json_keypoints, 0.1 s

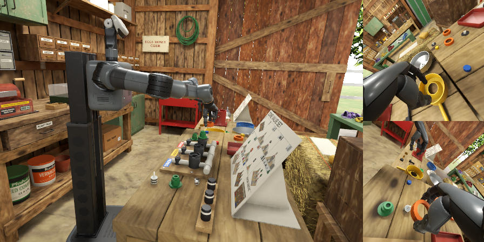R 598 15 123, 1 0 -100, 55 83 0, 51, tips 17 12 124, 27 80 125, 6 80 124, -13 42 57. L 610 357 129, -1 1 -100, -98 18 1, 16, tips 17 -24 123, 26 -69 124, 6 -44 75, -13 -40 66. Base. Camera 412 -1170 431, 2 97 -25, 100 -1 4
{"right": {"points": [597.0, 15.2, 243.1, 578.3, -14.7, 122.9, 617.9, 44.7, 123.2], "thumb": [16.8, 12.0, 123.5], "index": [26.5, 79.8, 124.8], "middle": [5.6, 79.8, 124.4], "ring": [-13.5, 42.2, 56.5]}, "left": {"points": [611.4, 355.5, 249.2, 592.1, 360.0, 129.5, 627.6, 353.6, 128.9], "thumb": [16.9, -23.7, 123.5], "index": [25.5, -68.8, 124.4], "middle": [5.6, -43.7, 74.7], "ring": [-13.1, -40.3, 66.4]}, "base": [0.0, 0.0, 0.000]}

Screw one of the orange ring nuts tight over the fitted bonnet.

{"right": {"points": [583.6, -22.3, 254.9, 572.0, -48.4, 135.0, 595.5, 2.9, 134.8], "thumb": [18.0, 28.8, 121.6], "index": [25.6, 70.5, 123.9], "middle": [5.6, 71.3, 122.8], "ring": [-13.3, 41.5, 56.9]}, "left": {"points": [611.4, 355.4, 249.2, 592.1, 359.9, 129.5, 627.7, 353.5, 128.9], "thumb": [17.0, -23.6, 123.5], "index": [26.1, -68.8, 124.4], "middle": [5.6, -43.5, 74.4], "ring": [-13.2, -40.2, 66.1]}, "base": [0.0, 0.0, 0.001]}
